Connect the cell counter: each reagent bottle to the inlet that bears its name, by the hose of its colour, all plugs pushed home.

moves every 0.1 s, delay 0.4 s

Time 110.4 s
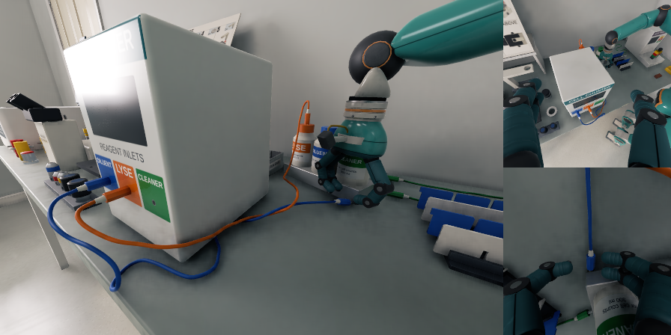C520 R544544325495600498458500591037t500472629i512526631m488527631e606465282 L439444298569557543553500415126t500575645i512426647m488426647e361461232

R500506500
R500505500
R500505500
R500504500
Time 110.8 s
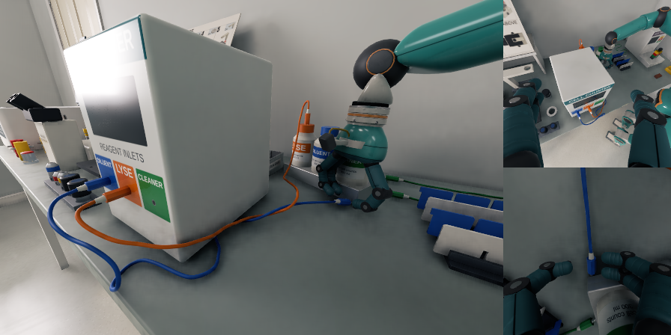C520 R544546324492600497460500592037t500472629i512526631m488527631e606467282 L439444298570557543553500415126t500575645i512426647m488426647e361461232

R500503500
R500503500
R500503500
R500503500
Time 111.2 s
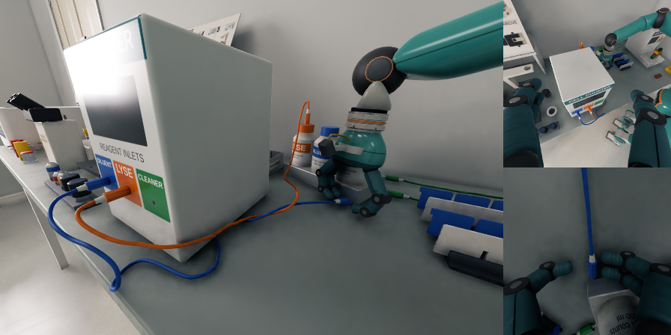C520 R544548324492600497460500592037t500472629i512526631m488527631e606468282 L439444298569557543553500415126t500575645i512426647m488426647e361461232

R500503500
R500503500
R500500500
Rm500501501
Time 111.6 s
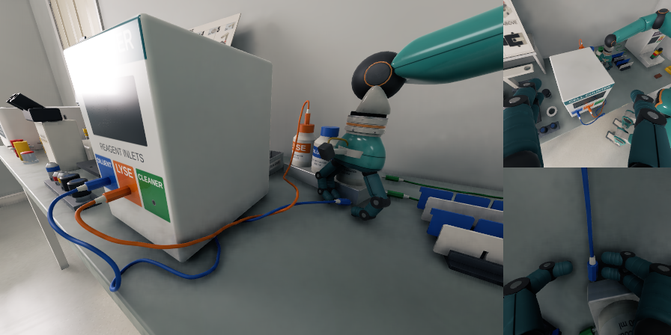C520 R544549324492600497460500592037t500472629i512526631m488527631e606469282 L439444298569557543553500415126t500575645i512426647m488426647e361461232

hold
Rm500501501
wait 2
R500498500m500501501
R500495500t500505500i500496500m500497501
Ri500495500m500495500
Rt500505500i500495500
Rt500503500i500495500m500494500
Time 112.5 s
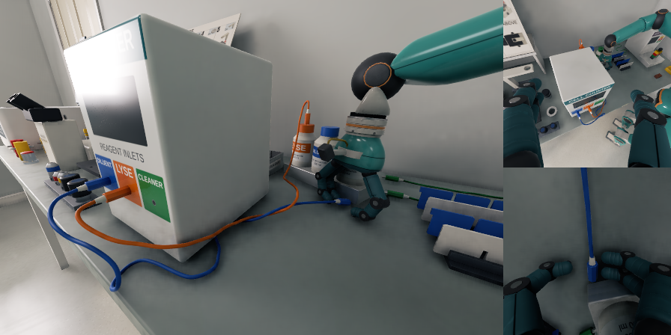C520 R544549324492600497460500592038t500472629i512526631m488526630e606469282 L439444298569557543553500415126t500575645i512426647m488426647e361461232

Rt500502500i500495500m500495500
Rt500502500i500495500m500495500
Rt500503500i500495500m500495500
Rt500503500i500495500m500495500
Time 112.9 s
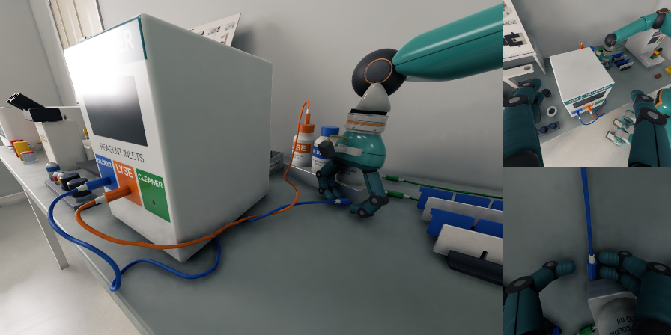C520 R544548324492600497460500592029t500476629i512522631m488523631e606468282 L439444298570557543553500415126t500575645i512426647m488426647e361461232

Rt500504500i500495500m500495500
Rt500504500i500495500m500495500
Rt500504500i500495500m500495500
Rt500504500i500495500m500495500
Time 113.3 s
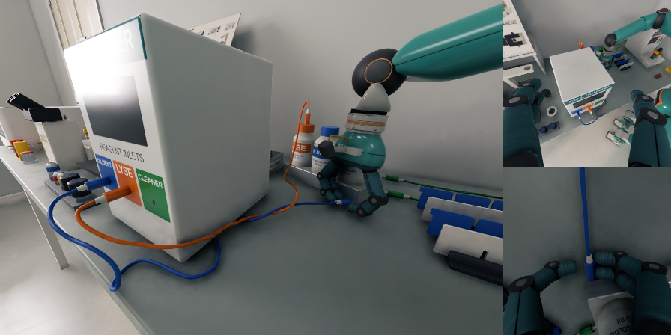C520 R544548324492600497460500592022t500479630i512517631m488518631e606468282 L439444298569557543553500415126t500575645i512426647m488426647e361461232

Rt500504500i500495500m500494500
Rt500500499i500499499m500499499
Rt500510493i500492494m500492494
Rt500519485i500485489m500484488
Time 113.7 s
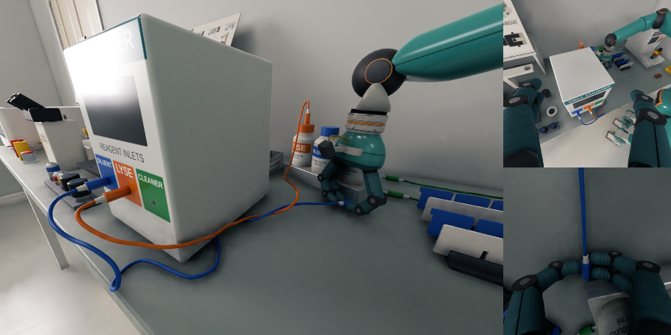C520 R544548324492600497460500592012t500483630i512511631m488512631e606468282 L439444298569557543553500415126t500575645i512426647m488426647e361461232

R500499499t500525480i500480486m500479485
R500495499t500524481i500480486
R500491500m500479486
R500486501t500524482i500480487m500478486
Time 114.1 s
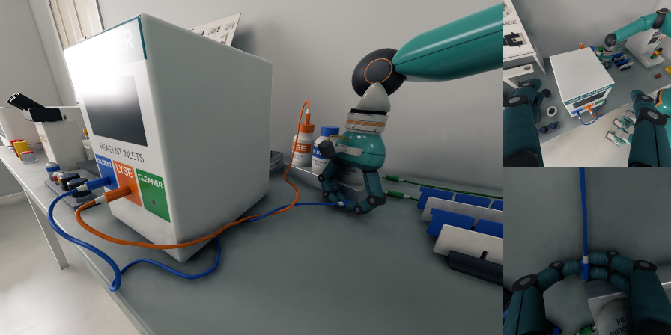C520 R544548324492600497460500592008t500484630i512509630m488510631e606468282 L439444298569557543553500415126t500575645i512426647m488426647e361461232

R500482500i500479487
R500480500
R500482500
R500489500t500524481i500478485m500477484
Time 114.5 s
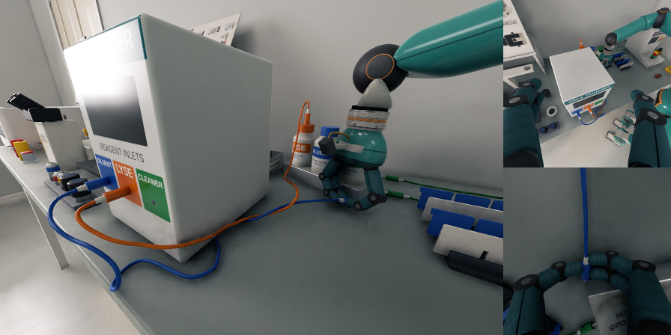C520 R544546324492600497460500592005t500487628i512508629m488510630e606467282 L439444298570557543553500415126t500575645i512426647m488426647e361461232

hold
hold
R497494500503503501500
R494488500507507502500
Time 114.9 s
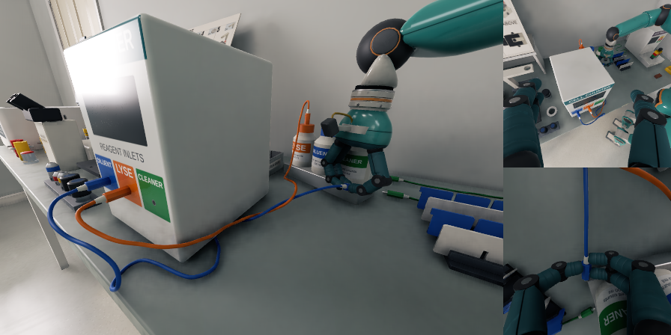C520 R544538324492600497460500592005t500487628i512508630m488510630e607463281 L439444298570557543553500415126t500575645i512426647m488426647e361461232

R491484501513511504500
R490483502517513505500
R490481504519514507500
R490480505521514510500e513493487
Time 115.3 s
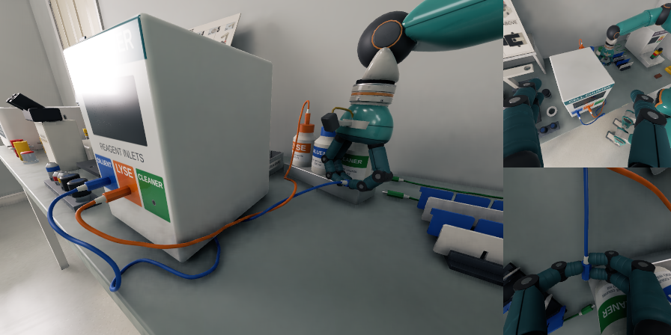C520 R544537324492600499461498592005t500487628i512508630m488510630e608463281 L439444298570557543553500415126t500575645i512426647m488426647e361461232

R492479506522513513500
R495478507521511515500
R498477509520509517500
R500475511520506518500
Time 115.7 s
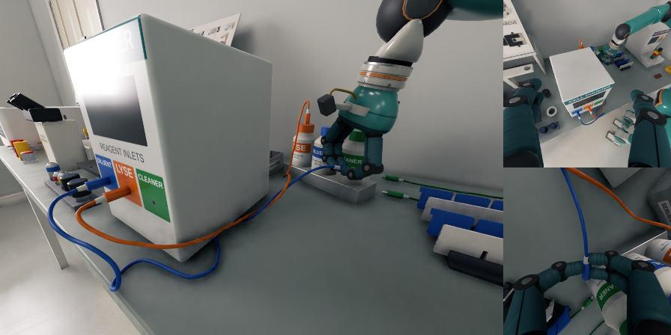C520 R539529326486596524480474594005t500487628i512508630m488510630e613459277 L439444298570557543553500415126t500575645i512426647m488426647e361461232

R503472513518504521500
R505470515515501523500
R508470517511499525500
R509471519508497526500
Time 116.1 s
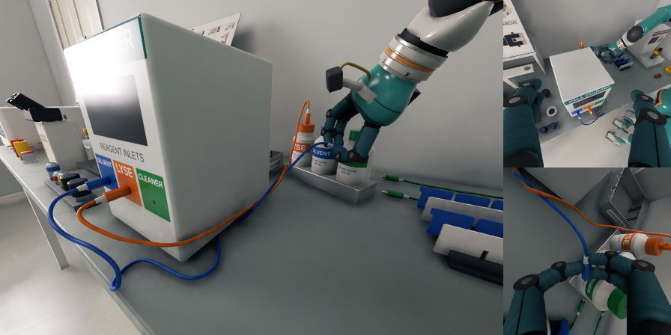C520 R536518330471576558508442581005t500487628i512508630m488510630e623460267 L439444298570557543553500415126t500575645i512426647m488426647e361461232

R509473520503496527500
R508477520498495526500
R507482519495496523500
R504489516494497519500
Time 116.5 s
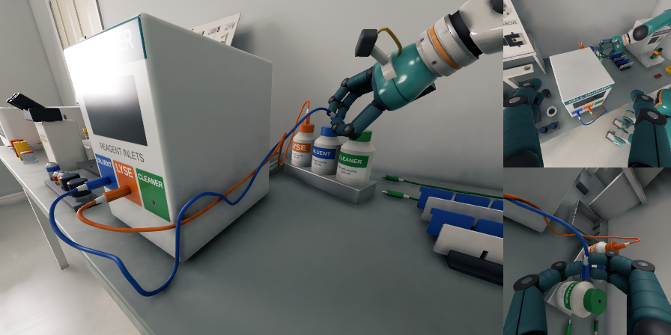C520 R537506336453553570529434569005t500487628i512508630m488510630e629462257 L439444298570557543553500415126t500575645i512426647m488426647e361461232

R503494514494497517500e490474512
R503497513494496515500e489479514
R503501514492494515500
R503506516490493516500
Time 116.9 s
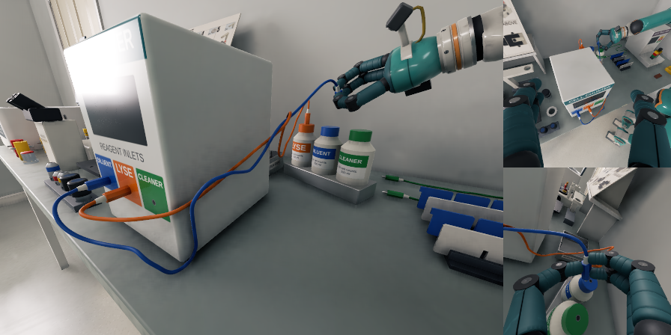C520 R540496345433533566547450573005t500487628i512508630m488510630e631460253 L439444298570557543553500415126t500575645i512426647m488426647e361461232

R504507516490492515500
R504509514491491512500
R504507511493493508500
R503505507496495506500
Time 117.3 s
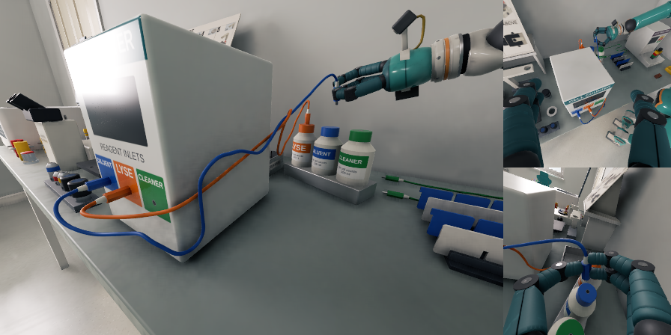C520 R541495351423523559552470580005t500487628i512508630m488510630e626451259 L439444298569557543553500415126t500575645i512426647m488426647e361461232

R502502504498497503500
hold
hold
hold
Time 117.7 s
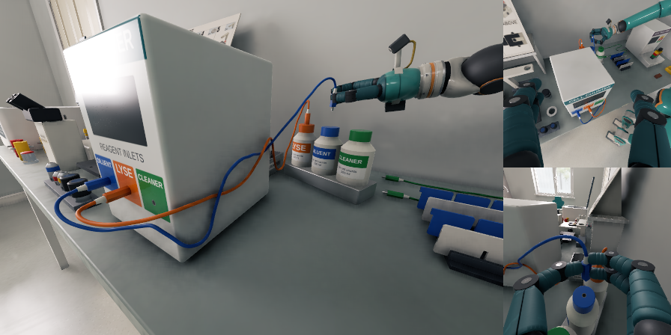C520 R543498357413516547546490588005t500487628i512508630m488510630e620452268 L439444298569558543553500415126t500575645i512426647m488426647e361461232

hold
hold
hold
R500501499
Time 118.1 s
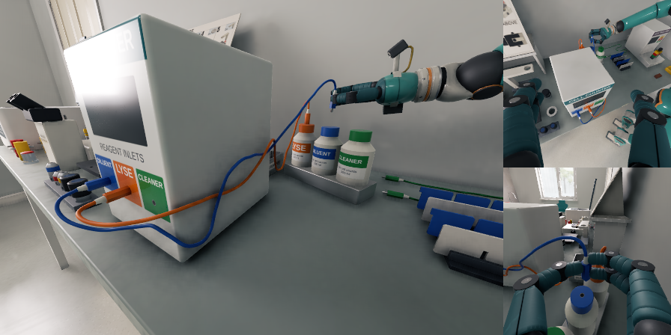C520 R543498358412514544544493590005t500487628i512508630m488510630e618453270 L439444298569557543553500415126t500575645i512426647m488426647e361461232

R500503497499500501500
R500504496
R500505497499500501500
R500505499
R499505499499500500500
R499505499499500500500
R500506500
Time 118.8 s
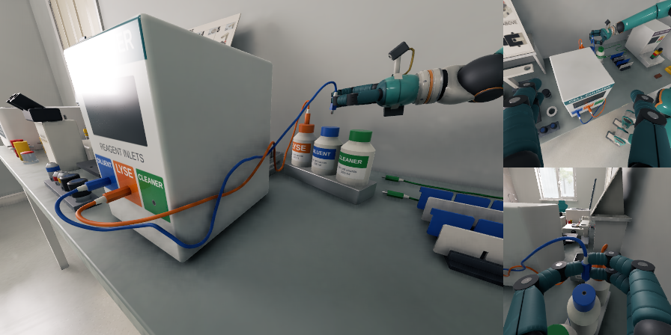C520 R543499357411514544544494590005t500487628i512508630m488510630e619453270 L439444298570557543553500415126t500575645i512426647m488426647e361461232

R500506500
R500505500
R500505500
R500506500
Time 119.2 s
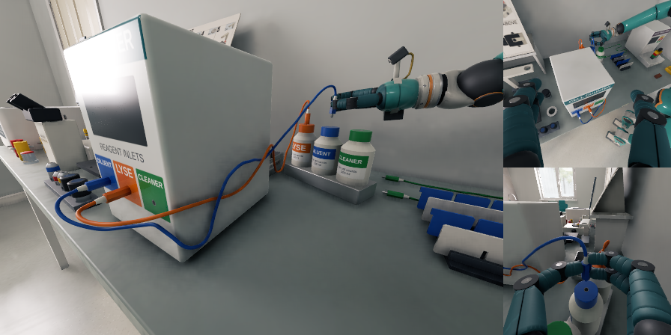C520 R543502356411514544544495590005t500487628i512508630m488510630e619454270 L439444298570557543553500415126t500575645i512426647m488426647e361461232

R500506500
R500505500
R500504500
R500504500
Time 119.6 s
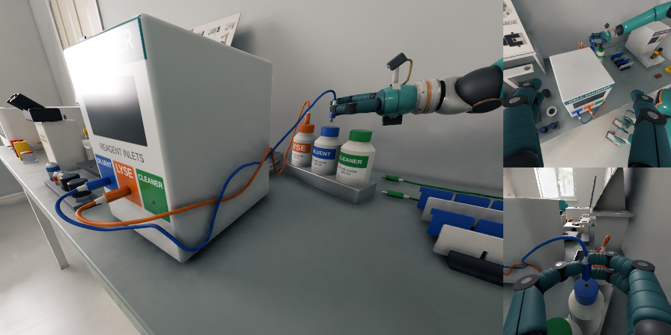C520 R543504356411514544544495590005t500487628i512508630m488510630e618456271 L439444298569557543553500415126t500575645i512426647m488426647e361461232

R500504500
R500505499
R500506499499500500500
R500507500
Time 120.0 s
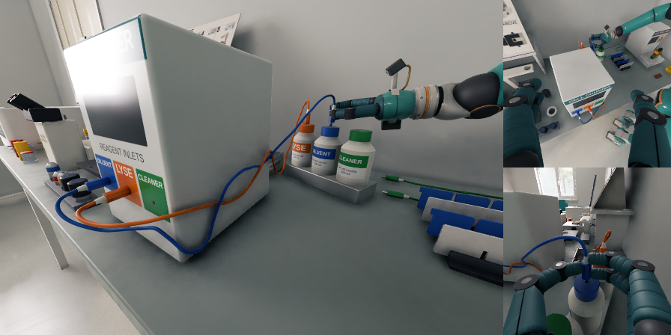C520 R543506356411514544544495590005t500487628i512508630m488510630e618457271 L439444298569557543553500415126t500575645i512426647m488426647e361461232

R500509499
R500510499
R500511499
R500512499
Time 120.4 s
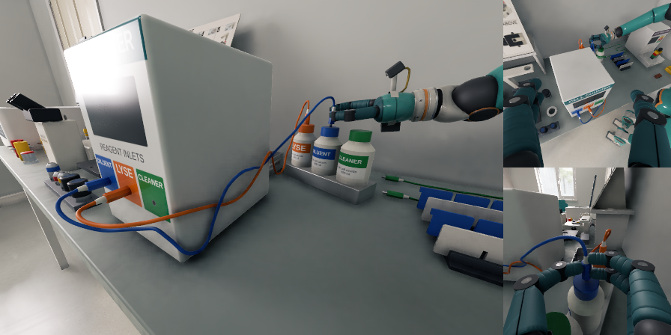C520 R543507356411514544544495590005t500487628i512508630m488510630e618458271 L439444298569557543553500415126t500575645i512426647m488426647e361461232

R500514499
R500515499
R501516499
R501518499
